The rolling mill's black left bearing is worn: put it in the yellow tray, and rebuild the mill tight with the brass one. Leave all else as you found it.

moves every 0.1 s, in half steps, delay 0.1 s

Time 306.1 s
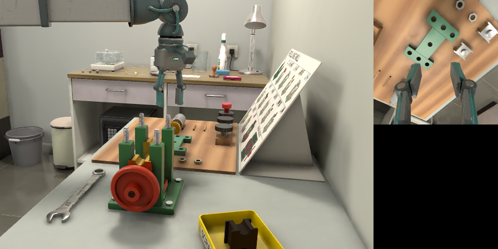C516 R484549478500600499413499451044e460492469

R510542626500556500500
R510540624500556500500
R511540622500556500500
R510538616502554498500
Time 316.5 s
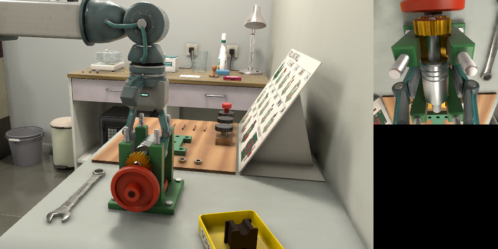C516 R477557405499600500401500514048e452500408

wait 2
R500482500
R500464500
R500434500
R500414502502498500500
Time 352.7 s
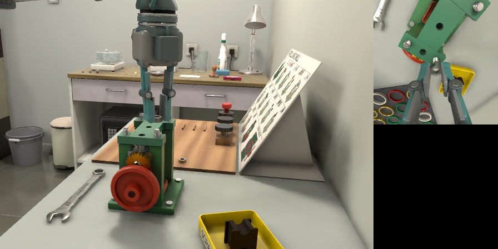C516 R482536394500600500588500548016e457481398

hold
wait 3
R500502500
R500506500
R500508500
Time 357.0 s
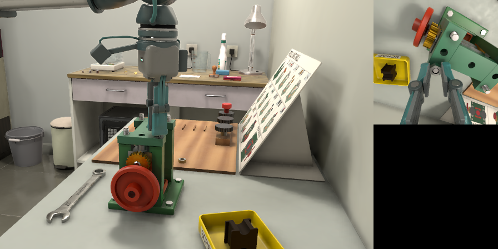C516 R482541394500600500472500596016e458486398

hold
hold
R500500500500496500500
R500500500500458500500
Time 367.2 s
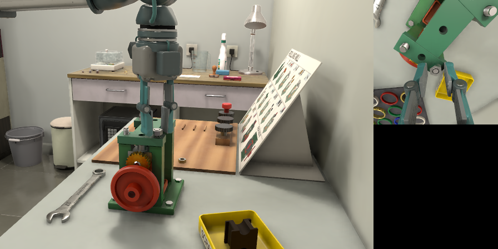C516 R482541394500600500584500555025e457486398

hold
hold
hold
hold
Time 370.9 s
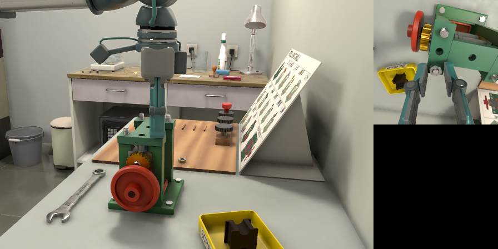C516 R482542394500600500492500600025e457486398

R500500500500458500500
R500500500500416500500
R500500500500384500500
R500500500500368500500
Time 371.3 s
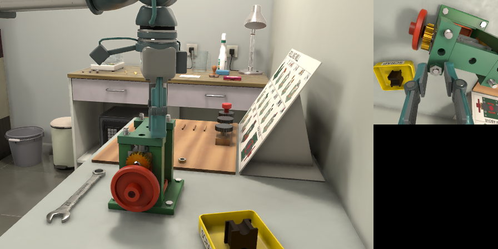C516 R482542394500600500473500596025e457486398

R500500500500364500500
R500500500500362500500
R500500500500360500500
R500500500500360500500
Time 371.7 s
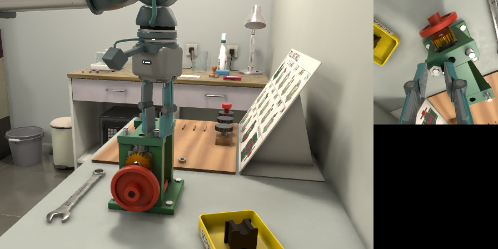C516 R482542394500600500412500548025e457486398

R500500500500360500500
R500500500500360500500
R500500500500360500500
R500500500500360500500
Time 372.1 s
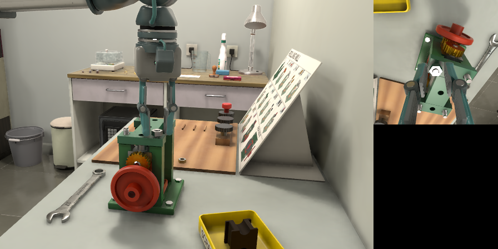C516 R482542394500600500406500467025e457486398

R500500500500362500500
R500500500500362500500
R500500500500360500500
R500500500500360500500
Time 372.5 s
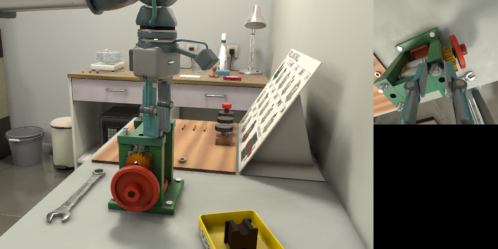C516 R482542394500600500461500408025e457486398

R500500500500360500500
R500502500500360500500
R500502500500360500500
R500500500500362500500
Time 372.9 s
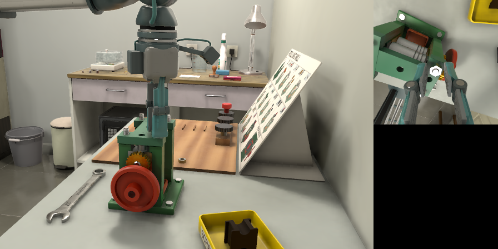C516 R482542394500600500542500409025e457486398

R500500500500362500500
R500500500500360500500
R500500500500360500500
R500500500500364500500
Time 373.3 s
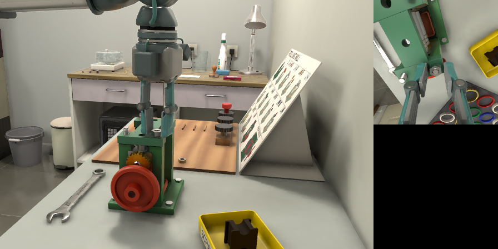C516 R482542394500600500595500470025e457487398

R500500500500378500500
R500500500500396500500
R500500500500432500500
hold
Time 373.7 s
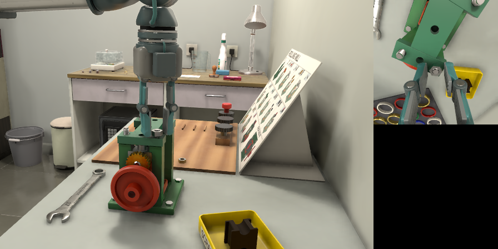C516 R482542394500600500590500543025e458487398

hold
R500500500500498500475
hold
hold
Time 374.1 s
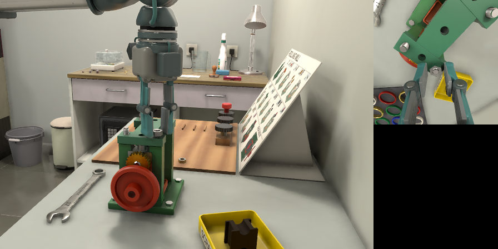C516 R482542394500600500583500556025e458487398

hold
hold
hold
hold
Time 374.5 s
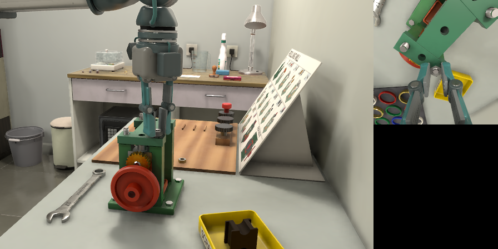C516 R482542394500600500583500556016e458487398

hold
R500500500500542500500
R500500500500584500500
R500500500500620500500
R500500500500632500500
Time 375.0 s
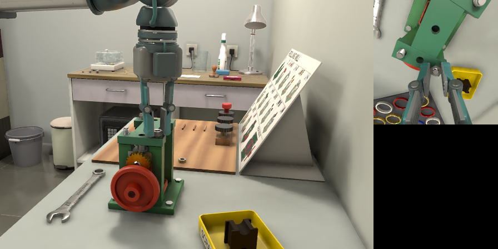C516 R482542394500600500596500529016e458487398

R500500500500638500500
R500500500500640500500
R500500500500640500500
R500500500500640500500
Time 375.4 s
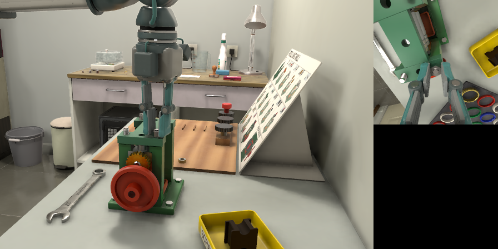C516 R482542394500600500587500450016e457487398

R500500500500638500500
R502500500500638500500
R502500500500640500500
R502500500500640500500
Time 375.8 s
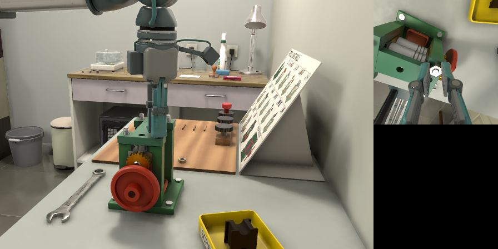C516 R482542394500600500522500402016e457487398

R502500500500640500500
R502500500500640500500
R502500500500640500500
R502500500500640500500
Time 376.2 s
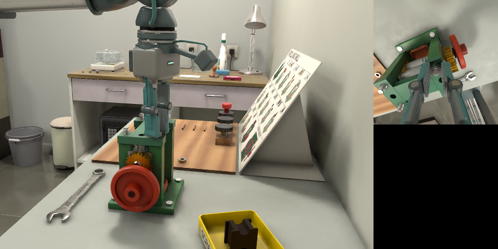C516 R482542394500600500442500419016e457487398

R502500500500638500500
R502500500500638500500
R502500500500640500500
R500500500500640500500
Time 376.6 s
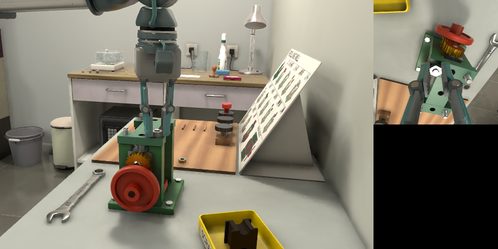C516 R482542394500600500401500488016e457487398

R500500500500640500500
R500500500500640500500
R500500500500640500500
R500500500500636500500
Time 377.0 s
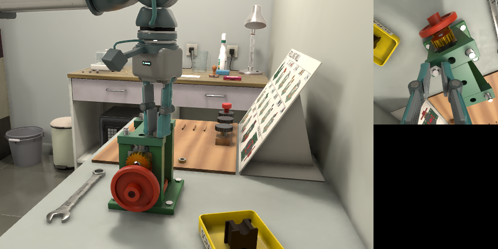C516 R482542394500600500425500566016e457487398

R500500500500622500500
R500500500500602500510
R500500500500566500509
R500500500500534500500
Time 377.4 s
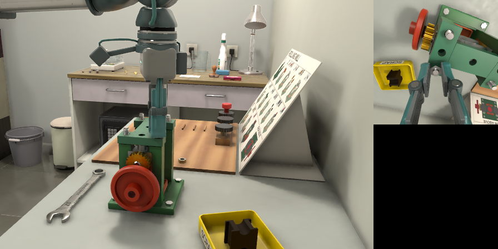C516 R482542394500600500485500599016e457487398

hold
hold
hold
R500500500500492500500
R500500500500458500500
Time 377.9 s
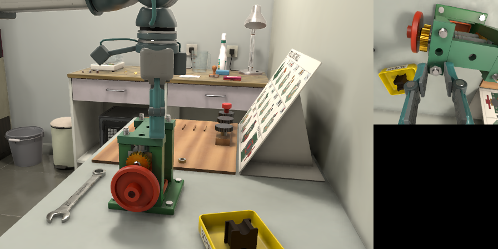C516 R482542394500600500494500600025e457487398

R500500500500418500500
R500500500500384500500
R500500500500370500500
R500500500500364500500
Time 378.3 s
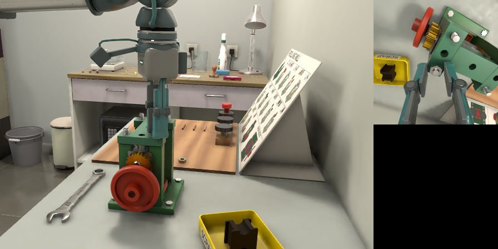C516 R482542394500600500456500590025e457487398

R500500500500362500500
R500500500500360500500
R500500500500360500500
R500500500500360500500
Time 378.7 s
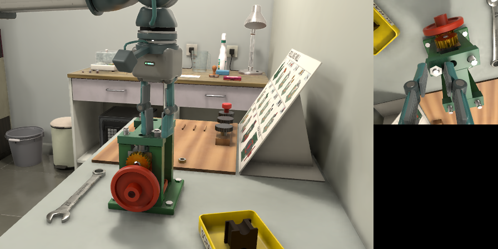C516 R482542394500600500404500529025e457487398

R500500500500360500500
R500500500500360500500
R500500500500360500500
R500500500500360500500
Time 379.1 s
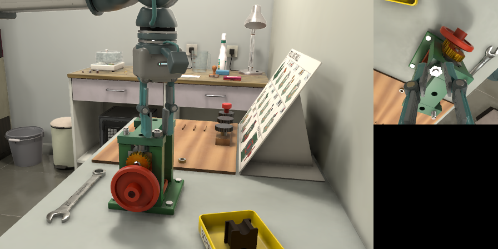C516 R482542394500600500414500448025e457487398

R500500500500360500500
R500500500500360500500
R500500500500362500500
R500500500500362500500
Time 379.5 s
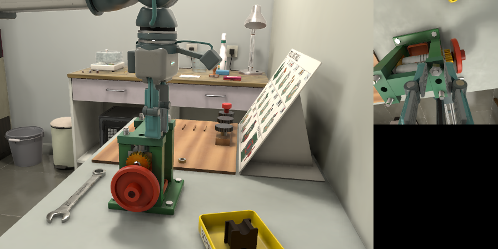C516 R482542394500600500481500402025e457487398

R500500500500360500500
R500500500500360500500
R500500500500360500500
R500500500500362500500
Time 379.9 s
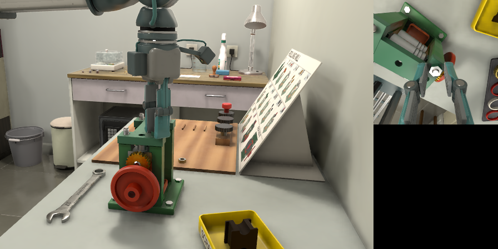C516 R482542394500600500560500420025e457487398

R500500500500360500500
R500500500500360500500
R500500500500362500500
R500500500500378500500
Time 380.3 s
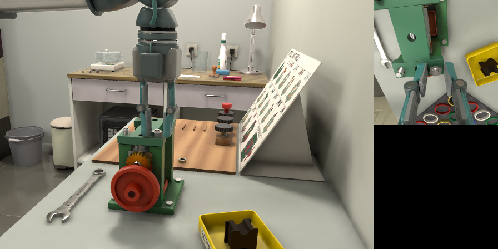C516 R482542394500600500600500491025e458487398

R500500500500398500500
R500500500500434500500
hold
hold
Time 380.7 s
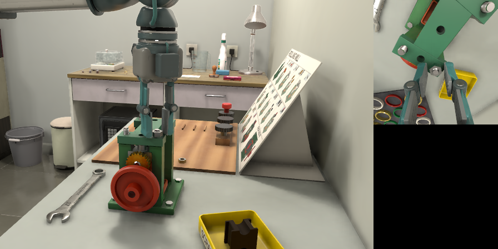C516 R482542394500600500586500552025e458487398

R500500500500498500475
hold
hold
hold
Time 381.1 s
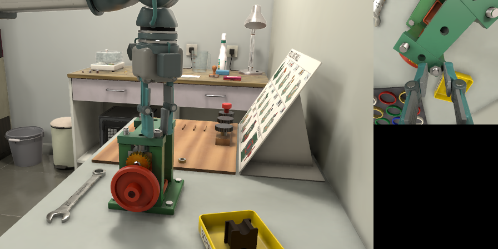C516 R482542394500600500583500556020e458487398

hold
hold
hold
hold
R500500500500538500500
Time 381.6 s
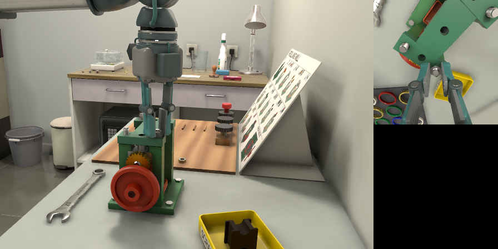C516 R482542394500600500583500556016e458487398

R500500500500578500500
R500500500500610500500
R500500500500622500500
R500500500500626500500
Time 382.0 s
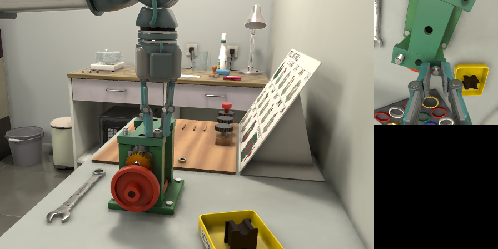C516 R482542394500600500599500514016e458487398

R500500500500628500500
R500500500500628500500
R500500500500628500500
R500500500500628500500
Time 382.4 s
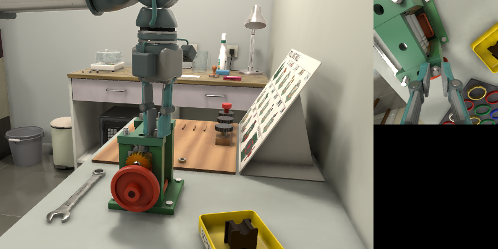C516 R482542394500600500581500441016e457487398

R502500500498628500500
R502500500498628500500
R502500500500628500500
R502500500500628500500
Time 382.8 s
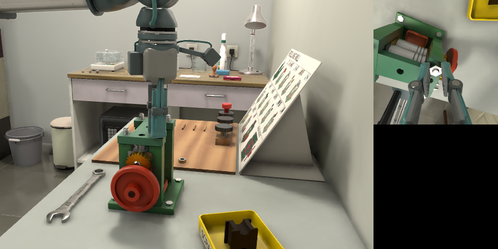C516 R482542394500600500518500402016e458487398

R502500500500628500500
R502500500500628500500
R502500500500628500500
R502500500500628500500
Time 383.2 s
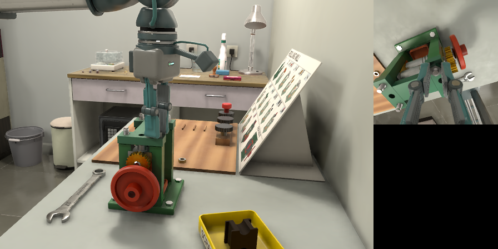C516 R482542394500600500445500417016e458487398

R502500500498628500500
R502500500498628500500
R502500500498626500500
R500500500500614500500
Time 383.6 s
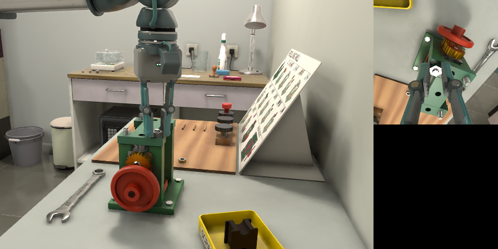C516 R482542394500600500402500478016e458487398

R500500500500598498500
R500500500500582500500
R500500500500572500500
R500500500500562500500
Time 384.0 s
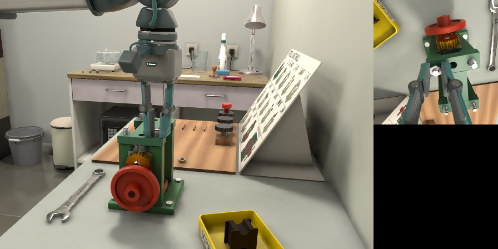C516 R482542394500600500406500535016e458487398

R500500500500552500500
R500500500500544500500
R500500500500536500500
R500500500500524500500
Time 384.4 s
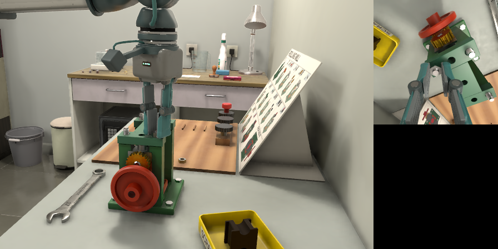C516 R482542394500600500421500561017e457487398

hold
hold
hold
R500500500500502500510
hold
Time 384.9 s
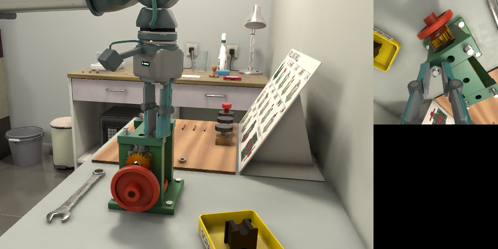C516 R482542394500600500425500567017e457487398

hold
hold
hold
hold
R500486500
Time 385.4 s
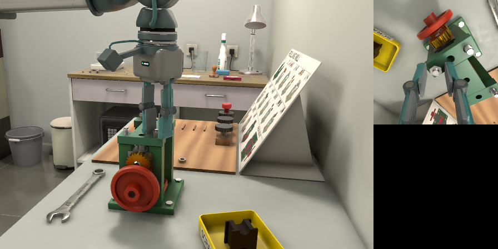C516 R482542394500600500426500567027e457487398

R500470502500498500500
R501454516500482500500
R501448536500460500500
R502462565500430500500
